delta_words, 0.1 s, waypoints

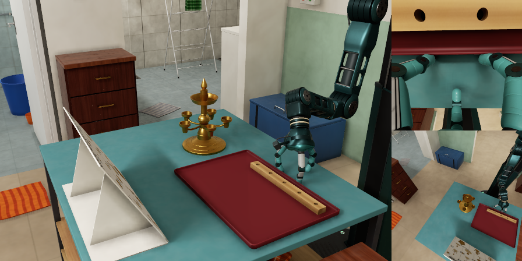R 326 658 1153, 1 100 0, 3 0 100, 82, tips 0 -49 153, 43 25 153, -43 25 152. Base. Camera 677, 0 40 92, 100 1 0

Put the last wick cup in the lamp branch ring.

R left 26 near 14 cw 1 tipleft 1 open 2t500499500i501501500m501500500 B500500500
